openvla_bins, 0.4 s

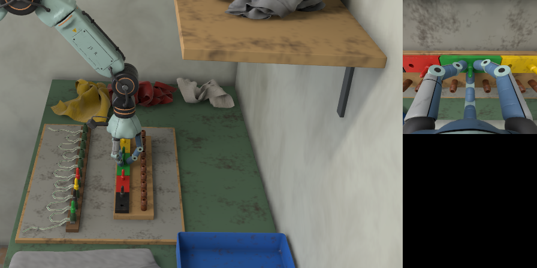R -223 73 1856, -7 86 50, 42 -42 80, 14, tips 0 -14 147, 14 8 147, -12 8 146. Base. Camera 1861, 8 -86 -50

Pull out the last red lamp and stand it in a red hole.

129 115 121 128 128 128 35 128 126 128 130 129 128 126 129 128 128 128 128
